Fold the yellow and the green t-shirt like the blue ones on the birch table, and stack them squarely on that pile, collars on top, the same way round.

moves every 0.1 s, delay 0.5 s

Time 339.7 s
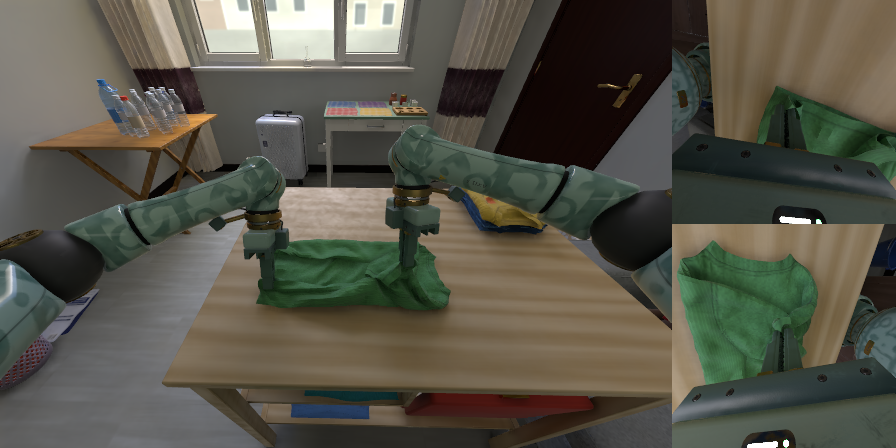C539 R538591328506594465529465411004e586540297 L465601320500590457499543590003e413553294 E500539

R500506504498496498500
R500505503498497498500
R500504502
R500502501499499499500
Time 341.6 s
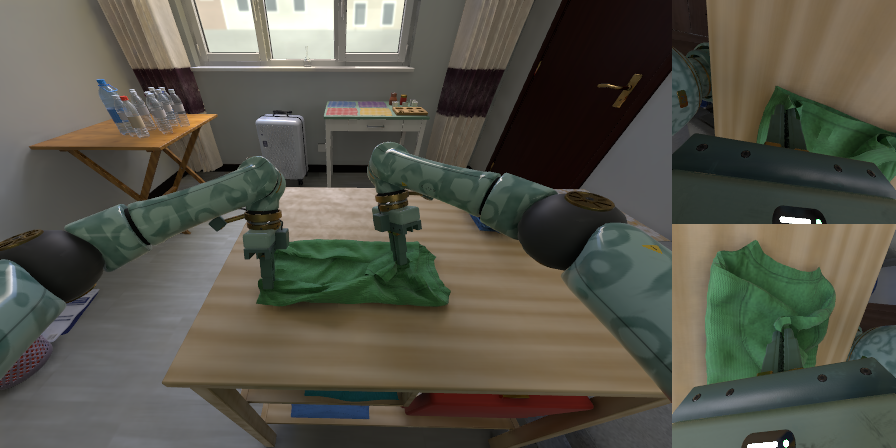C539 R539598335519589458536454419004e570543300 L465601320501590457499543590003e413553294 E500539

hold
R500500499500500500528 L500500499500500500529
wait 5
R500499501502500501500e502497500 L500499501502500500500
R499499503504500502500 L500500502505500500500
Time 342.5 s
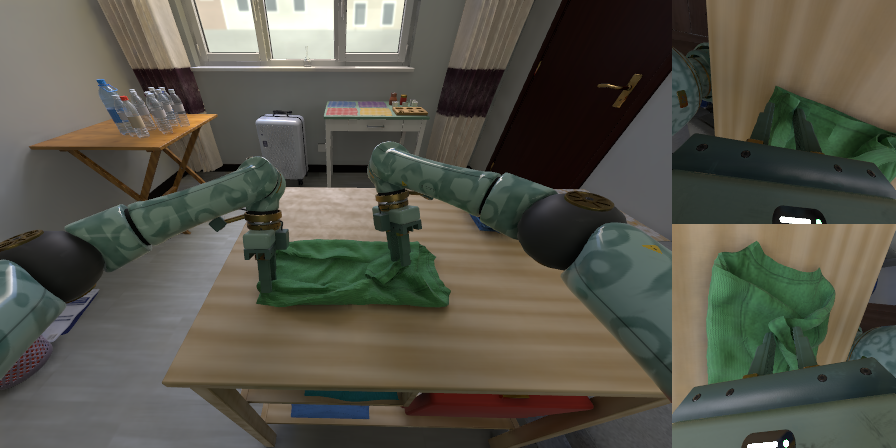C539 R539598335519589458536454419032e570543300 L465601320501590457499543590032e413553294 E500539

R499499504506500503500 L500500504507500500500
R497500504507500504500 L500500505509500500500
R497499506509500504500 L500500507510500500500
R497498507510500504500 L500500507511500500500
R497498508510500504500 L500499508511500500500
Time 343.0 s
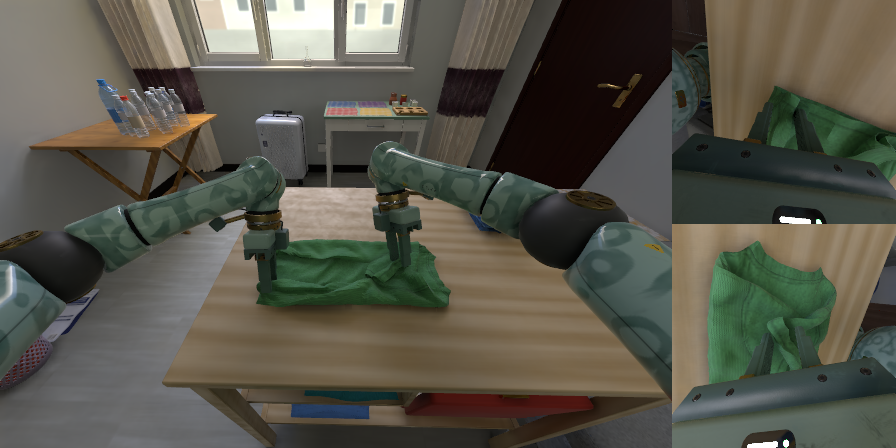C539 R539599336519589459537455418032e570543300 L465601320501591458499542591032e413553294 E500539

R496499509509500504500 L500500509511500500500
R496499511508500504500 L500500511510500500500
R496497512508500504500 L500499512509500500500
R495497511507500504500 L500498512508500500500
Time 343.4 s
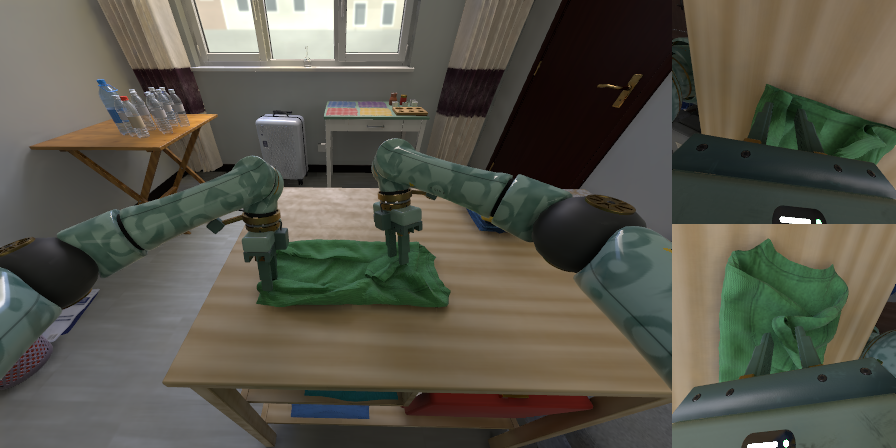C539 R538598339513595471539469413032e576544299 L465601323501596472499528596032e410556292 E500539

R494497509507500503500 L500498511508500500500
R494495507507502503500 L499496511507502500500
R494490504506505502500 L499494510505506500500
R493486502505508502500 L499490509503508500500
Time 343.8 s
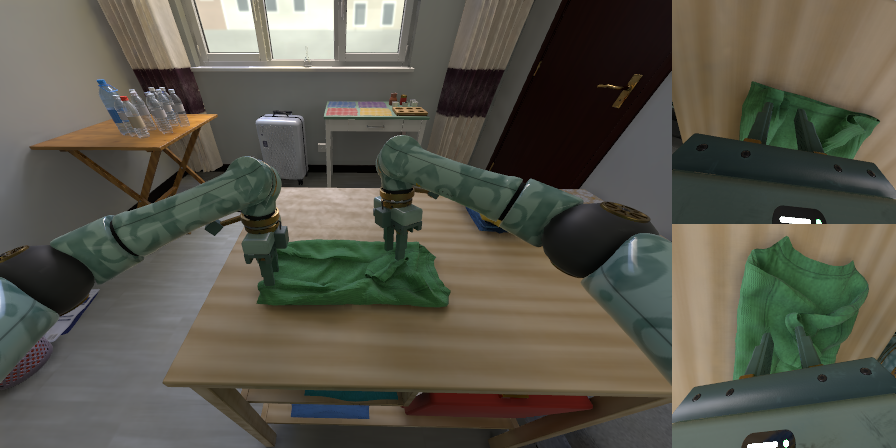C539 R536598343508598482540480411032e579546299 L465601327500599485499515599032e409557291 E500539

R492483501505508502500 L498487508503509500500e503499502
R493481500505507502500 L497485507503508500500
R493481499504506501500 L498485506502507500500
R495485499502505501500 L498488504501505500500
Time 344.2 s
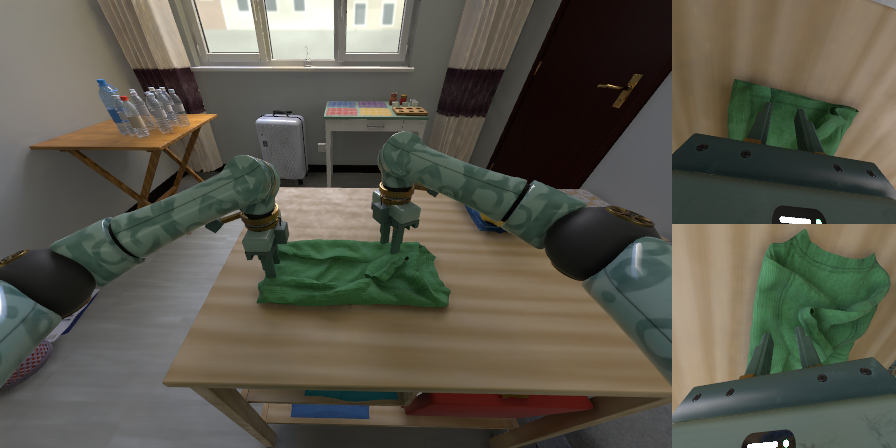C539 R534596347503600492538492408032e580546298 L465600333500600496503504600032e409558291 E500539

R497492499 L499494502
hold
hold
L500500499501500500500
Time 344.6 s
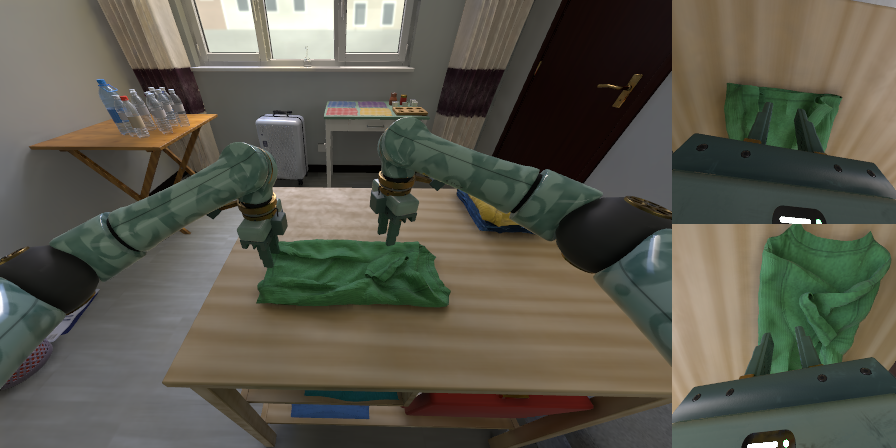C539 R531589347500600499529499404032e581543298 L464595336500600499513501599032e410558291 E500539

hold
hold
R497498497500504500508 L499497501500503500508
R493496493500508500500 L498495502500506500500
